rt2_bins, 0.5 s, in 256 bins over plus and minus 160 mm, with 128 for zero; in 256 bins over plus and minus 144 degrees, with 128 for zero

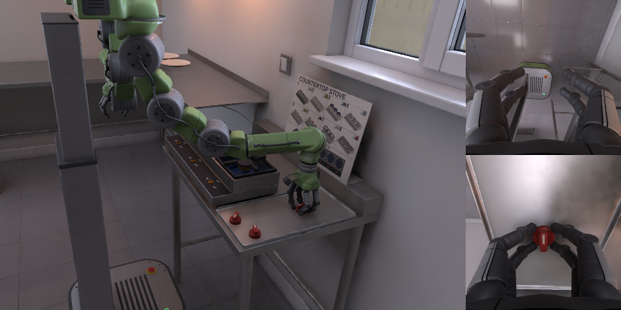R 555 -399 19, 0 0 -100, -7 100 0, 21, tips 19 -18 147, 18 19 147, -18 19 147, -18 -19 147. L 90 453 121, 0 0 -100, 100 6 0, 60, tips 18 38 147, 18 -38 146, -18 -38 146, -18 38 146. Base. Camera -160 -1266 728, 41 81 -43, 90 -43 5

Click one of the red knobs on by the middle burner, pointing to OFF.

0 128 128 128 128 128 128 255 128 149 117 128 100 112 128 100 111 128 156 112 128 128 128 128 128 128 134 128 128 128 128 128 128 128 128 128 128 128 128 128 128 128
